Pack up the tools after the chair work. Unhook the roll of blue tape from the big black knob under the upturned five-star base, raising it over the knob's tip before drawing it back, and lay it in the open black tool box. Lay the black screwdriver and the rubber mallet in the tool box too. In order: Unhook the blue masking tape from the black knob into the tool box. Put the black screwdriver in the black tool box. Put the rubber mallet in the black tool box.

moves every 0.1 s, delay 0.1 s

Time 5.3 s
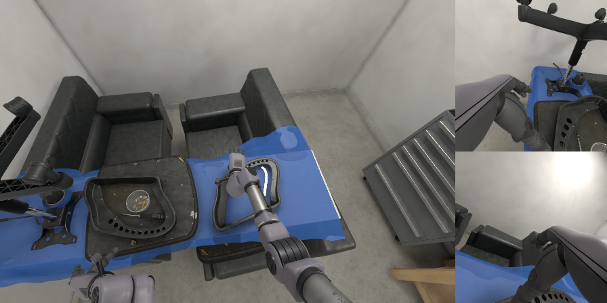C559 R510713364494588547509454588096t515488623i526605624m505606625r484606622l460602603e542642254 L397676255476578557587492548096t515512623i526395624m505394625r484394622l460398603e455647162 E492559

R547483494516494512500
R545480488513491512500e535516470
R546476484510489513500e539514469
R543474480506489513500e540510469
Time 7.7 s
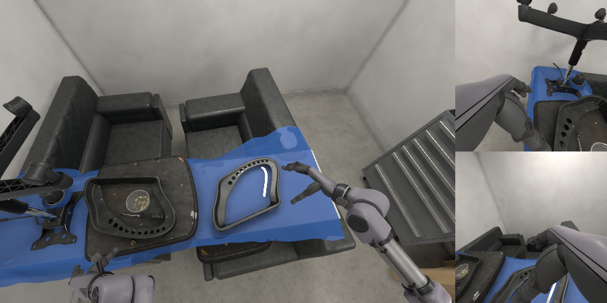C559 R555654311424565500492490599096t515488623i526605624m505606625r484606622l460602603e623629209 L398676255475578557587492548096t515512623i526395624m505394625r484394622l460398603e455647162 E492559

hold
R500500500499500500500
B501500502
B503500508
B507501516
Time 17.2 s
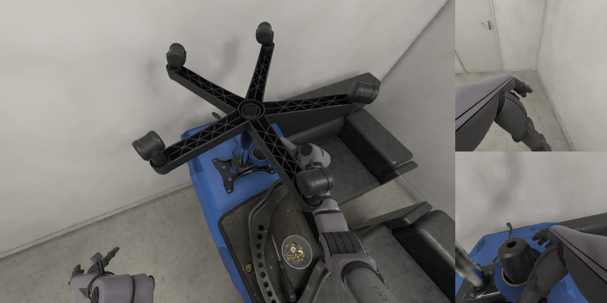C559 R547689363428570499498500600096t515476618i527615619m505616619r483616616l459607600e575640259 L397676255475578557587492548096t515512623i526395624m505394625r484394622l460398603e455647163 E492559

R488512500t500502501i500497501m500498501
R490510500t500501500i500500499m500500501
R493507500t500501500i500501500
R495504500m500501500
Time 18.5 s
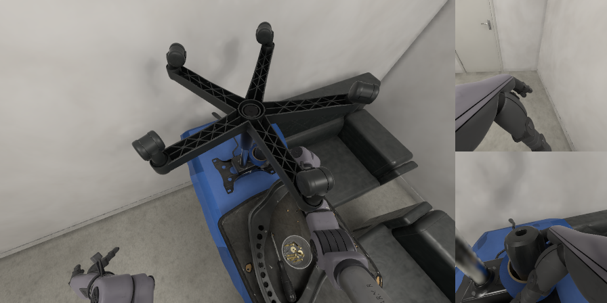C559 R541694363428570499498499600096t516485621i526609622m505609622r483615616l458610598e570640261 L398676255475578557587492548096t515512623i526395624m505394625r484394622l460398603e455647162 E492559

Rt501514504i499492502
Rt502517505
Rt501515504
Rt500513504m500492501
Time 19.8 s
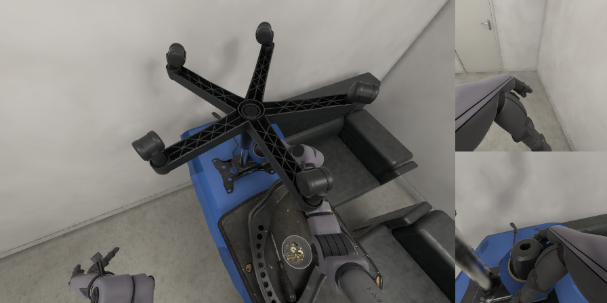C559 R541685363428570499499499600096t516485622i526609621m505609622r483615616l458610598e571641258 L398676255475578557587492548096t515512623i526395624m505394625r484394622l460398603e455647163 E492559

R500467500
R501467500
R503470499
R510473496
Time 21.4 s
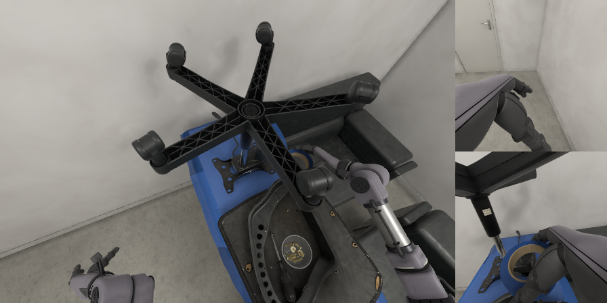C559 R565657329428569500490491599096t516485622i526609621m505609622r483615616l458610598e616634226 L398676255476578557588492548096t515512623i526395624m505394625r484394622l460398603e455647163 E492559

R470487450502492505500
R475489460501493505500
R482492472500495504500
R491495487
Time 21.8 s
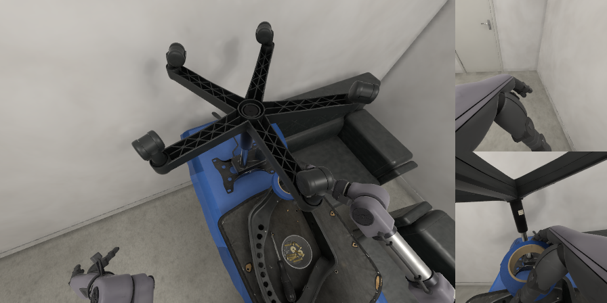C559 R553652310424565494481487597096t516485622i526609621m505609622r483615616l458610598e624627213 L398676255476578557587492548096t515512623i526395624m505394625r484394622l460398603e455647163 E492559

R497498496
hold
hold
hold
B498500496
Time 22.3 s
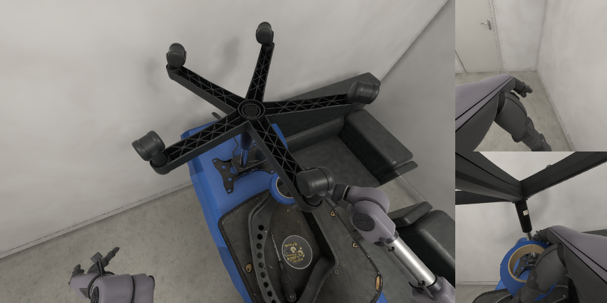C559 R552651307423564493480487597096t516485622i526609621m505609622r483615616l458610598e625626211 L397676255475578557587492548096t515512623i526395624m505394625r484394622l460398603e455647162 E492559

B495499490
B490499482
R501500499 B486499474
B483499466
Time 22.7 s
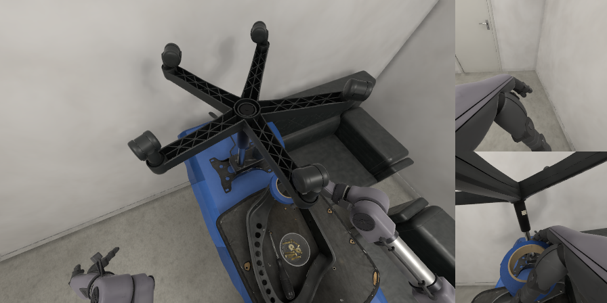C559 R552651308423564493480487597096t516485622i526609621m505609622r483615616l458610598e625626211 L397676255475578557587492548096t515512623i526395624m505394625r484394622l460398603e455647162 E492559

B479498459
B476498453
B472498446
B469498439
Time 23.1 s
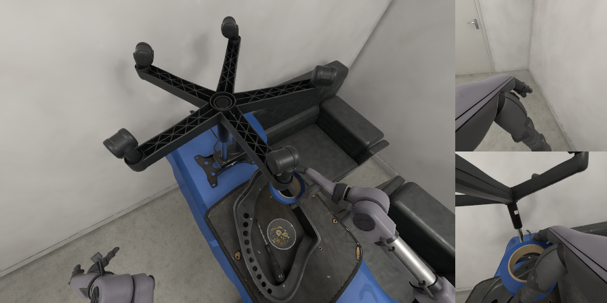C559 R552651308423564493480487597096t516485622i526609621m505609622r483615616l458610598e626626211 L398676255475578557587492548096t515512623i526395624m505394625r484394622l460398603e455647163 E492559

B466498434
B464498430
B462499426
B459499420
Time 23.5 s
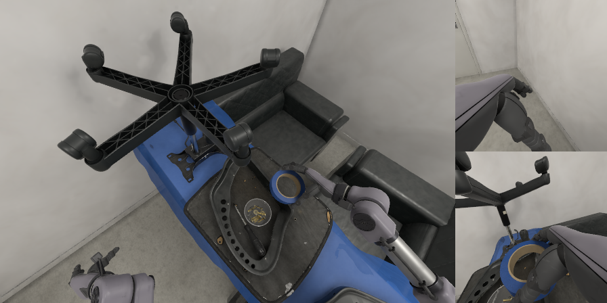C559 R552651307423564493481487597096t516485622i526609621m505609622r483615616l458610598e626626211 L398676255475578557587492548096t515512623i526395624m505394625r484394622l460398603e455647163 E492559

B457498417
B456498415
B455498412
B455499412
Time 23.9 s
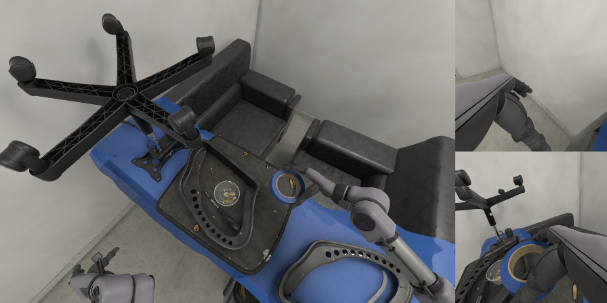C559 R552651308423564493481487597096t516485622i526609621m505609622r483615616l458610598e626626211 L398676255475578557587492548096t515512623i526395624m505394625r484394622l460398603e455648163 E492559

B455499412
B455499412
B455498414
B455498413
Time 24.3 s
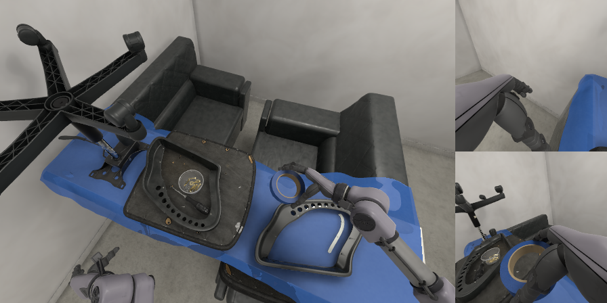C559 R552651307423564493481487597096t516485622i526609621m505609622r483615616l458610598e626626211 L398677255475578557587493548096t515512623i526395624m505394625r484394622l460398603e455647163 E492559

B457498416
B459499420
B460499422
B463498428
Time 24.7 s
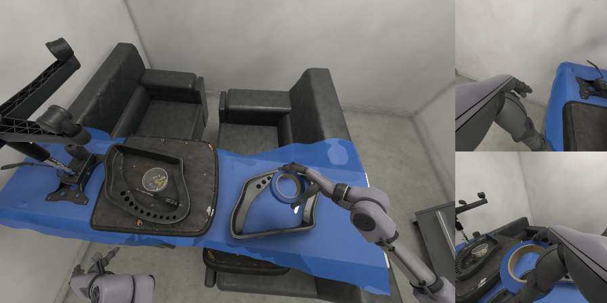C559 R552651308423564493481487597096t516485622i526609621m505609622r483615616l458610598e626626211 L398676255475578557587492548096t515512623i526395624m505394625r484394622l460398603e455648163 E492559

B466498432
B468498438
B471498444
B474498450
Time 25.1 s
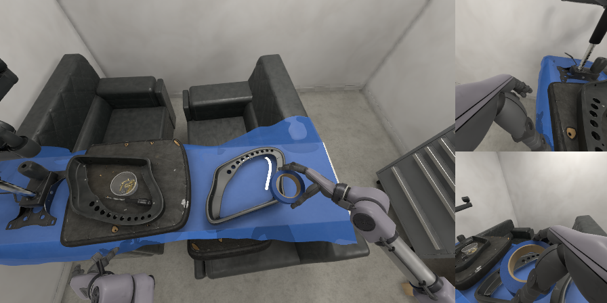C559 R552651307423564493481487597096t516485622i526609621m505609622r483615616l458610598e626626211 L398676255475578557587492548096t515512623i526395624m505394625r484394622l460398603e455647163 E492559

B477498456
B481499464
B485499471
B489499478
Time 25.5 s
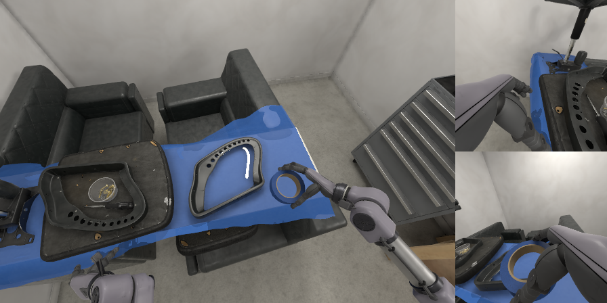C559 R552651307423564493481487597096t516485622i526609621m505609622r483615616l458610598e626626209 L398676255475578557587492548096t515512623i526395624m505394625r484394622l460398603e455647162 E492559

B493499486
B497500493
hold
hold
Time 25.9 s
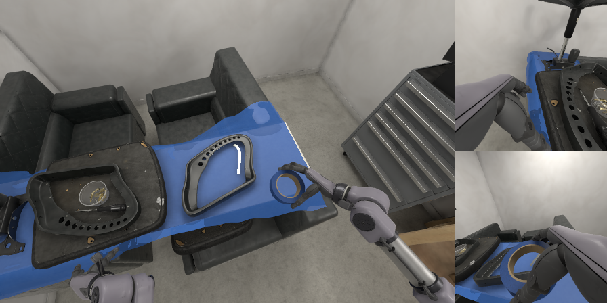C559 R552651307423564493481487597096t516485622i526609621m505609622r483615616l458610598e625626211 L398676255475578557587492548096t515512623i526395624m505394625r484394622l460398603e455647163 E492559

hold
hold
hold
hold
hold
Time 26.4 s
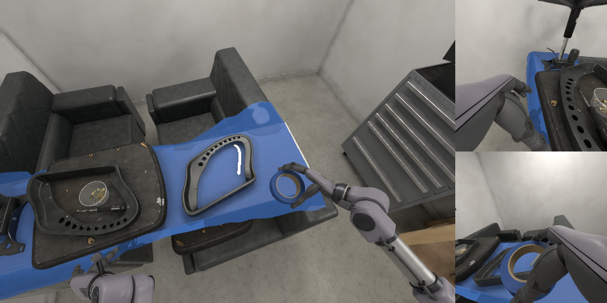C559 R552651307423564493480487597096t516485622i526609621m505609622r483615616l458610598e625626211 L397676255475578557587492548096t515512623i526395624m505394625r484394622l460398603e455647163 E492559

Lr501507501l500501500
Lr503533498l504518506
Lr505561474l510548499
Lr504556453l512562474
Lr502532449l508544454
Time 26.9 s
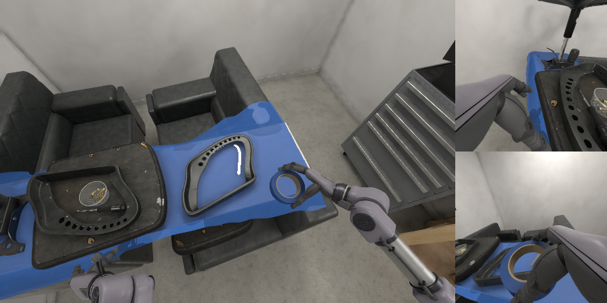C559 R552651307423564493480487597096t516485622i526609621m505609622r483615616l458610598e625626211 L397676255475578557587492548096t515512623i526395624m505394625r487428619l465418609e455647163 E492559

Lr500509471l503518458
hold
Lr500500495l500500493
L500499502499502500500t500497501i500503501m500503500
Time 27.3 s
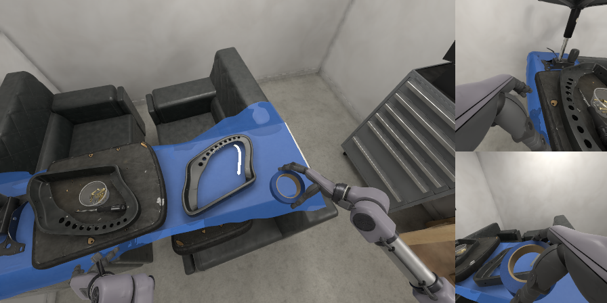C559 R552651307423564493480487597096t516485622i526609621m505609622r483615616l458610598e626626211 L398676255475578557587492548096t515512623i526395624m505394625r489461570l473463561e455647163 E492559

L499498505496505501500t500494501i499506501m500507500
L499495510493511502500t500491501i499509501m500510500
L499492516489517503500t500489501i499510500m500511500
L499490520487521504500t500489500i499510500m500511500
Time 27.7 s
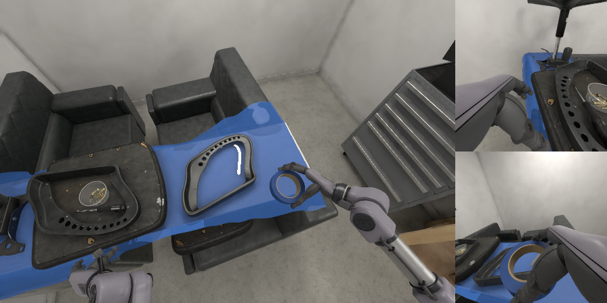C559 R552651307423564493480487597096t516485622i526609621m505609622r483615616l458610598e625626211 L398675258480582554592497539087t515505624i525403626m505402625r489460566l473463560e453648164 E492559

L500489523485523505500t500489500i499510500m500511500
L502490524485525505500t500489500i499511500m500511500
L503491524485525506500t500489500i499511500m500511500
L504492524485525506500t500497500i500500499m500501500
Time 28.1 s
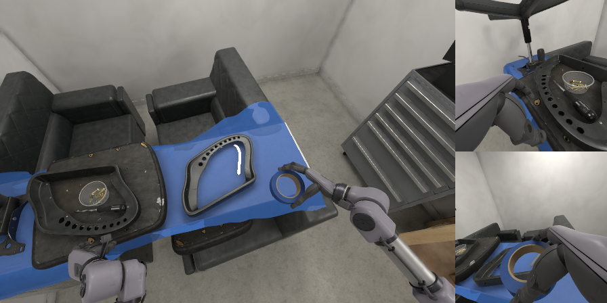C559 R552651307423564493480487597096t516485622i526609621m505609622r483615616l458610598e625626211 L398671267490591541599508506061t515492625i524416626m505415625r489460566l473463560e449651171 E492559

L505493524485525505500t500486499i500504500m500506499r500500498l500499498
L505494523486525505500t500501500m500502500r500499500l500499500
L504495522486525506500t500498500i500505500m500504500r500500501
L504497521487526506500t500493499i500505500m500505500r500500501l500501500
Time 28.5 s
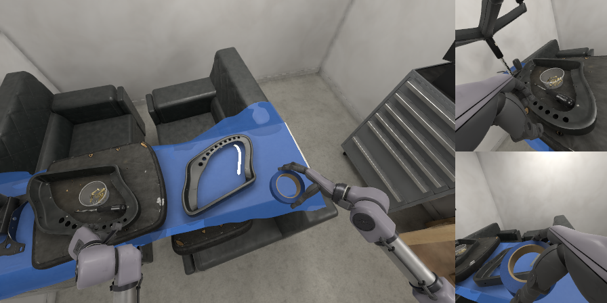C559 R552651307423564493481487597096t516485622i526609621m505609622r483615616l458610598e625626211 L400669276494597524594514468048t515484624i523421626m505421625r489460565l473462559e446653180 E492559

L503497521487526506500t500499500i500501500m500501500l500501500
L502498520488526507500
L501498519489526508500
L500499519489526509500
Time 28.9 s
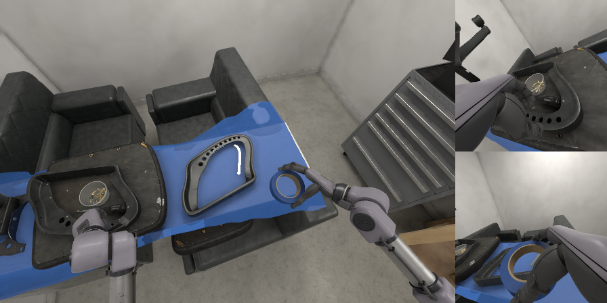C559 R552651307423564493481487597096t516485622i526609621m505609622r483615616l458610598e625626211 L401668284490599509574513435045t515483624i523422626m505423625r489460566l473463559e442654189 E492559

L498498519489526509500
L497499520490526510500
L497500520491526511500
L496501519492525511500
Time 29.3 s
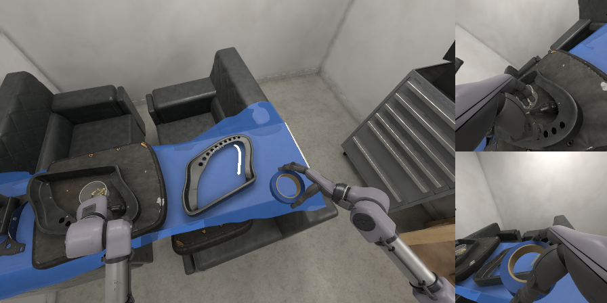C559 R552651307423564493480487597096t516485622i526609621m505609622r483615616l458610598e626626211 L400668290480598500548510413046t515484624i523422626m505422625r489460566l473463559e438654196 E492559

L495501519492524511500
L495501516493522510500
L497500512496516508500
L498500507498510505500
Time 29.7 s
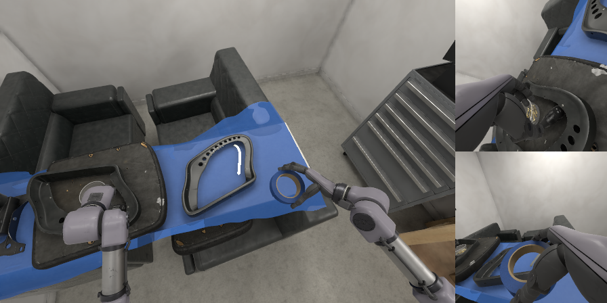C559 R552651307423564493480487597096t516485622i526609621m505609622r483615616l458610598e626626211 L398668298463593498512503401046t515484624i523422626m505422625r489460566l473463559e435654203 E492559

L499500503499505502500
L499500501
hold
hold
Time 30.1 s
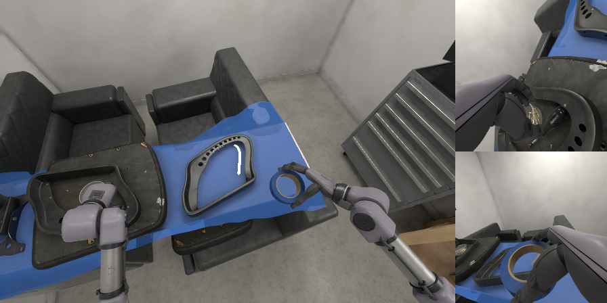C559 R552651307423564493480487597096t516485622i526609621m505609622r483615616l458610598e626626211 L397668300460592500505502400046t515484624i523422626m505422625r489460566l473463559e434653204 E492559

L498505500
L494510501
L490518501
L487524501
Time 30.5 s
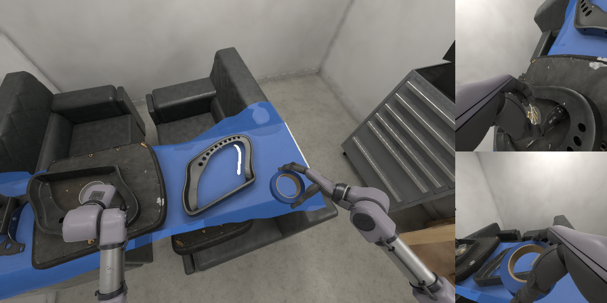C559 R552651307423564493480487597096t516485622i526609621m505609622r483615616l458610598e625626211 L395671300461592500505502400046t515484624i523422626m505422625r489460566l473463559e433653203 E492559

L486527501
L487527501
L490525500
L492521499
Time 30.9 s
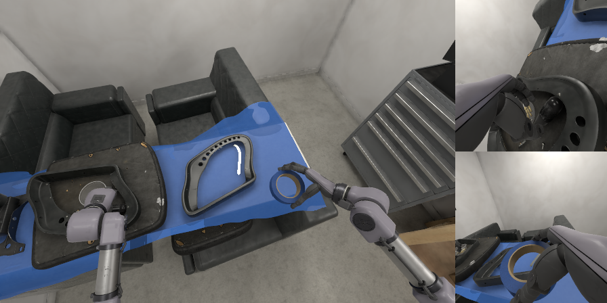C559 R552651307423564493480487597096t516485622i526609621m505609622r483615616l458610598e626626211 L390682300461592499505502400046t515484624i523422626m505422625r489460566l473463559e429652200 E492559

L494517500
L495514500
L496509500
L497507500
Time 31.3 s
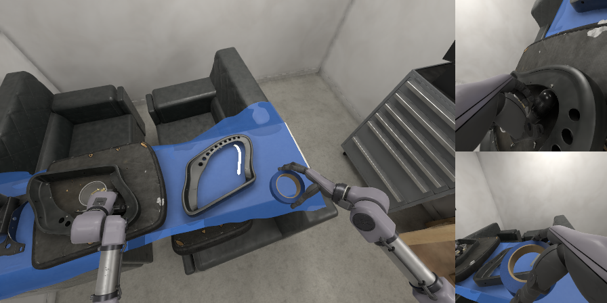C559 R552651307423564493480487597096t516485622i526609621m505609622r483615616l458610598e626626211 L388689300461592500505502400046t515484624i523422626m505422625r489460566l473463559e428652199 E492559

hold
hold
hold
hold
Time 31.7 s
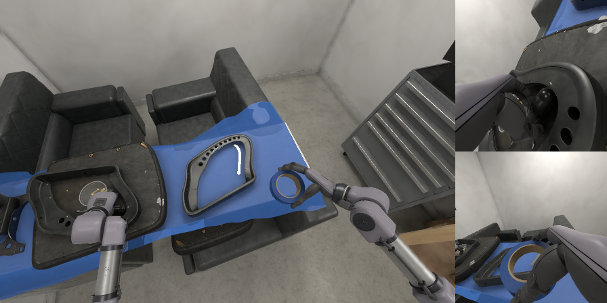C559 R552651307423564493480487597096t516485622i526609621m505609622r483615616l458610598e625626211 L387689300461592500505502400046t515484624i523423625m505422625r489460566l473463559e427652199 E492559

hold
Li500498500
hold
Lt500499500i500501500m500501500
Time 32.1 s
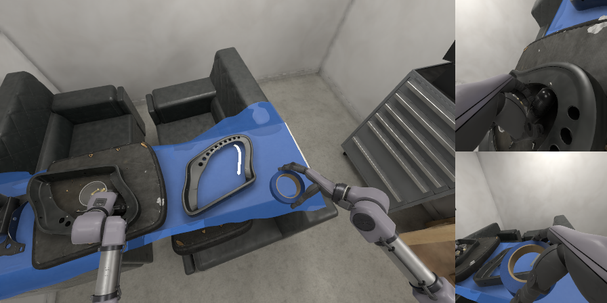C559 R552651307423564493480487597096t516485622i526609621m505609622r483615616l458610598e625626211 L387689300461592500505502400046t515484624i523423625m505422625r489460566l473463559e427652199 E492559

Lt500495500i500505500m500505500
Lt500492500i499508500m500508500
Lt500489500i499511500m500510500
Lt500489500i499512500m500511500
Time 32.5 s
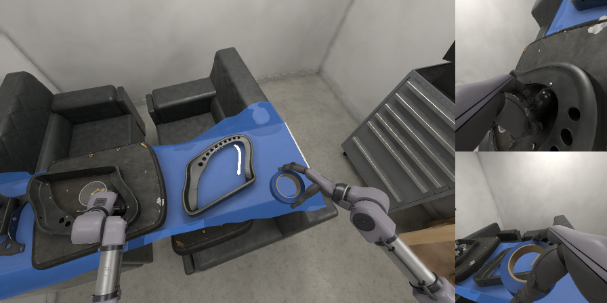C559 R552651307423564493480487597096t516485622i526609621m505609622r483615616l458610598e625626211 L387689301461592500505503400036t515479625i523427625m505428625r489460566l473463559e427652199 E492559

Lt500499500i500501500m500500499
Lt501496498i500500499m500499499r500500498l500499499
Lt501491496i500501498m500501498r500500497l500500497
Lt501482495i499509498m500510498r500500497
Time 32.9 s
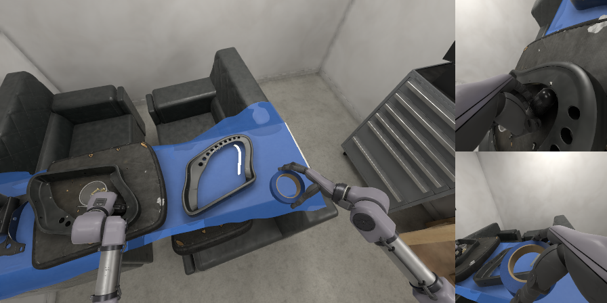C559 R552651307423564493480487597096t516485622i526609621m505609622r483615616l458610598e626626211 L387689300461592500505502400025t515472624i522432625m505432624r489460565l473462559e427652199 E492559

Lm500510498r500500497l500500498
Li499509499r500500497l500500498
L501498499t502486496l500500498
L501494499r500500497l500500498
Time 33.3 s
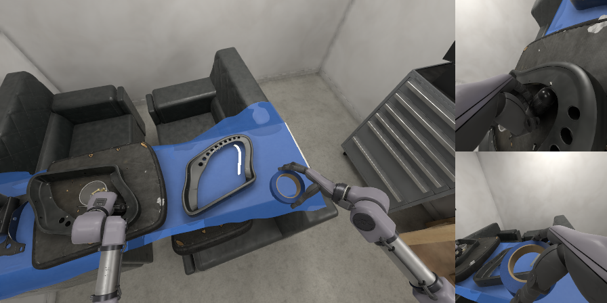C559 R552651307423564493480487597096t516485622i526609621m505609622r483615616l458610598e626626211 L387689300461592500505502400020t515469623i522434625m505435625r489460561l473462556e427652199 E492559

L500485500t502488497i499506498m500506498l500499498
L500476501t502490498i500505499m500505499r500499497l500499498
L500466501t502489497l500499498
L501461501t501490498r500499498l500499498
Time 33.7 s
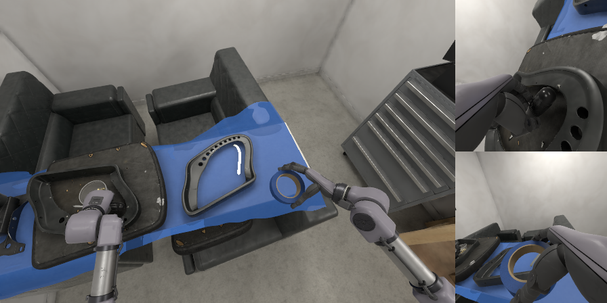C559 R552651307423564493480487597096t516485622i526609621m505609622r483615616l458610598e626626211 L387682300461592500505502400020t516470624i522434625m505435625r488459558l473462553e426652199 E492559

L502458501499501500500t501489497i500506498m500505498r500499498
L504461500499503500500t501488497i499507498m500506498l500499499
L511470501497510499500t501486496i499508498m500507497r500499499l500499499
L518483501496516498500t501485495
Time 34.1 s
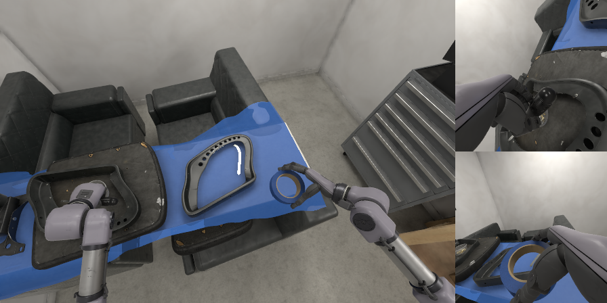C559 R552651307423564493480487597096t516485622i526609621m505609622r483615616l458610598e626626211 L388666300460592500502501400020t516470624i522434625m505435625r488458556l472461551e421650202 E492559

L526493501495523497500t501484495i499509498m500508497r500499500
L530499501496527497500
L533500501497529498500
L534500500498529498500
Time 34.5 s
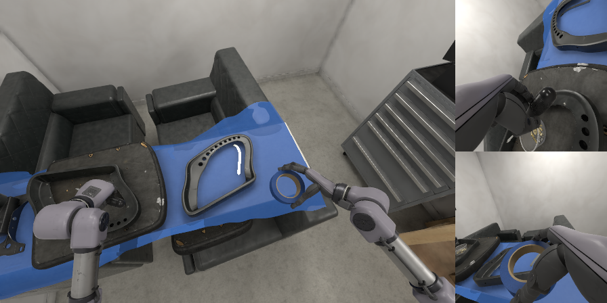C559 R552651307423564493480487597096t516485622i526609621m505609622r483615616l458610598e626626211 L399663301464593507469496405019t516469624i522434626m505435625r488457556l472460551e419649203 E492559

L535499499499530498500
L535497498501531498500
L534496498503530498500
L535495497504529499500
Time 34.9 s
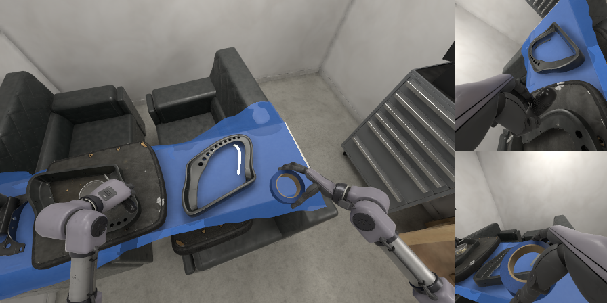C559 R552651307423564493480487597096t516485622i526609621m505609622r483615616l458610598e625626211 L414662301472594521433496426019t516469624i522434626m505435625r488457556l472460551e419649203 E492559

L536493496505530499500
L535492495506529498500
L534490493508529498500
L534489492509529498500
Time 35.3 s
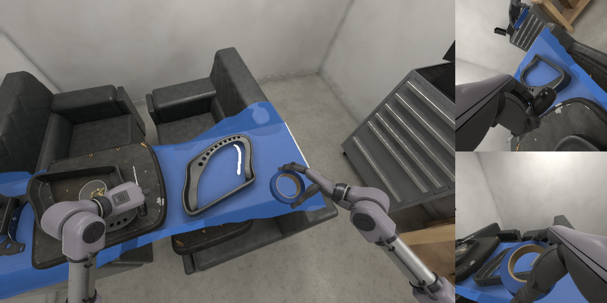C559 R552651307423564493480487597096t516485622i526609621m505609622r483615616l458610598e626626211 L429659300485591538408501460019t516469624i522434626m505435625r488457556l472460551e419649203 E492559

L534488491510528498500
L533487490510528497500
L532487489511526497500
L529487489511525497500
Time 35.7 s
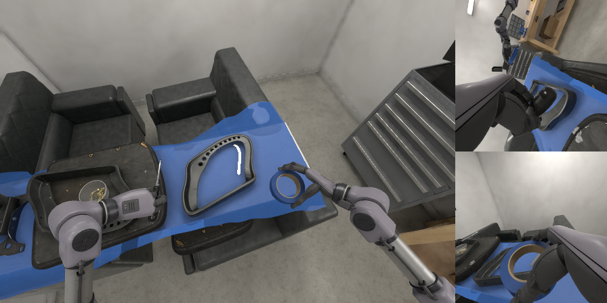C559 R552651307424564493480487597096t516485622i526609621m505609622r483615616l458610598e625626211 L443654296505585552400506499019t516469624i522434626m505435625r488457556l472460551e418649202 E492559

L525489490510520497500
L517492493507514498500
L509496496503508498500
hold
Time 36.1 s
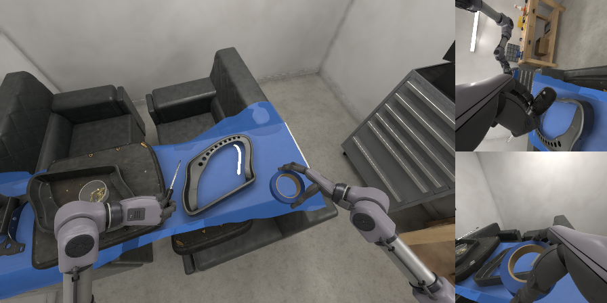C559 R552651307423564493480487597096t516485622i526609621m505609622r483615616l458610598e626626211 L453649293521577560404507525019t516469624i522434626m505435625r488457556l472460551e419649202 E492559

hold
hold
hold
B501498497
B503496491
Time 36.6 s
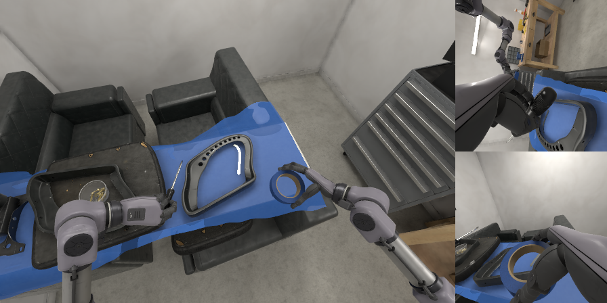C559 R552651307423564493480487597096t516485622i526609621m505609622r483615616l458610598e625626211 L453649293523577559404508527019t516469624i522434626m505435625r488457556l472460551e418649202 E492559

Lt500485495 B506492483
B508488475
B510484468
B512480460
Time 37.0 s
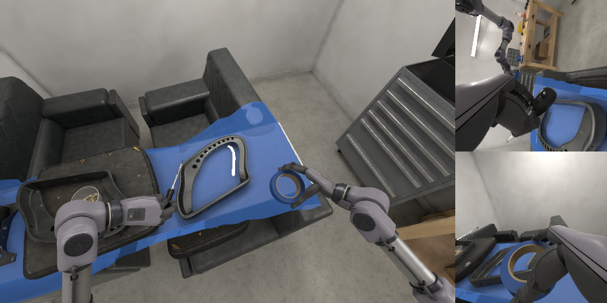C559 R552651307423564493481487597096t516485622i526609621m505609622r483615616l458610598e626626211 L453649293523577559404508527019t515469624i522434626m505435625r488457556l472460551e418649202 E492559

B514477453
B516474447
B517471442
B519467436
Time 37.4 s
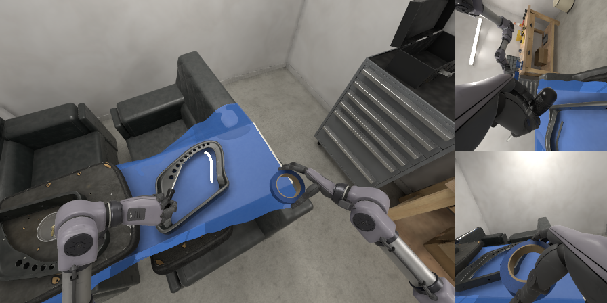C559 R552651307423564493481487597096t516485622i526609621m505609622r483615616l458610598e626626211 L453649293523577559404508527019t515470624i522435626m505435625r488457556l472460551e418649202 E492559

B520464430
B522463426
B523461421
B523459418
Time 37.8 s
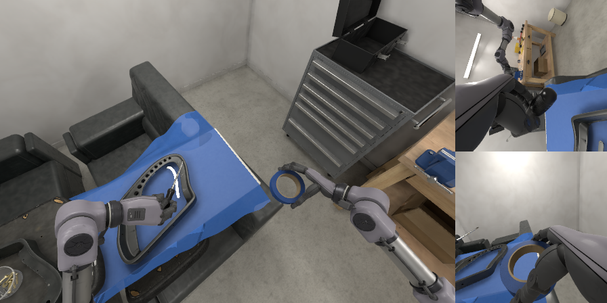C559 R552651307423564493481487597096t516485622i526609621m505609622r483615616l458610598e626626211 L453649293523577559404508526019t515470624i522435626m505435625r488457556l472460551e418649202 E492559

B524457415
B524456414
B525455412
B525455412
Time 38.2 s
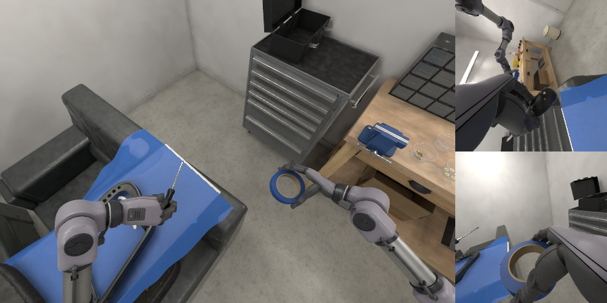C559 R552651307423564493481487597096t516485622i526609621m505609622r483615616l458610598e626626211 L453649293523577559404508526019t515470624i522435626m505435625r488457556l472460551e418649202 E492559

B525456413
B525456413
B524457415
B524456414
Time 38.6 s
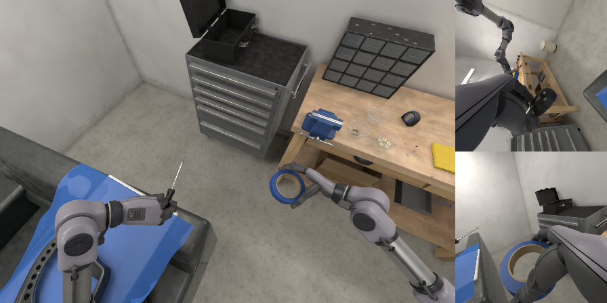C559 R552651308423564493481487597096t516485622i526609621m505609622r483615616l458610598e626626211 L453649293523577559404508526019t515469624i522435626m505435625r488457556l472460551e418649202 E492559

B523459418
B523460421
B521463426
B520465431
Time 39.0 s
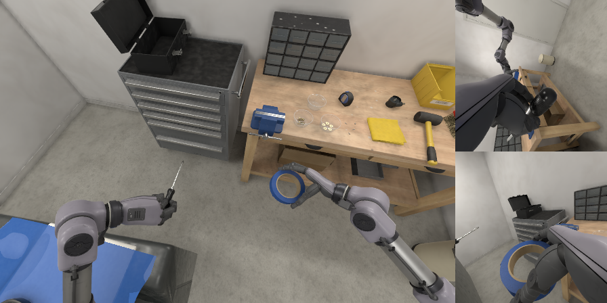C559 R552651308423564493481487597096t516485622i526609621m505609622r483615616l458610598e626626211 L453649293523577559404508526019t515469624i522435626m505435625r488457556l472460551e418649202 E492559

B519467434
B518470441
B516473446
B514477453
